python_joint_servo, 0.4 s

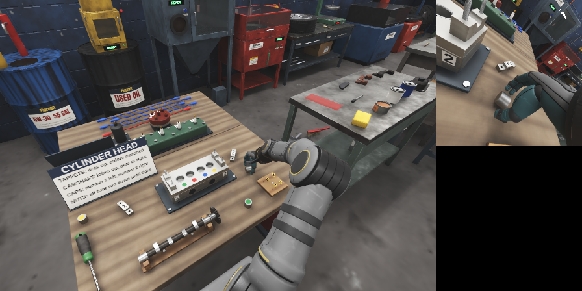R joints 74 49 34 91 -2 18 -33, 466 -344 26, 2 10 -99, 94 -34 -1, 44, tips 13 11 104, 20 68 105, 6 68 105. Torso joints 535. Base. Camera 10 112 697, 64 -41 -65, -54 -84 0
arm.servo_j([1.293, 0.855, 0.598, 1.583, -0.036, 0.308, -0.568])
arm.gripper.move(0.044)
arm.move_thumb(0.013, 0.011, 0.104)
arm.move_index(0.020, 0.068, 0.105)
arm.move_middle(0.006, 0.068, 0.105)
torso.move(0.535)
base.move(0.000, 0.000, 0.000)

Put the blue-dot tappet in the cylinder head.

arm.servo_j([1.484, 1.117, 0.803, 1.348, 0.083, 0.616, -0.696])
arm.move_index(0.020, 0.067, 0.105)
arm.move_middle(0.006, 0.067, 0.105)
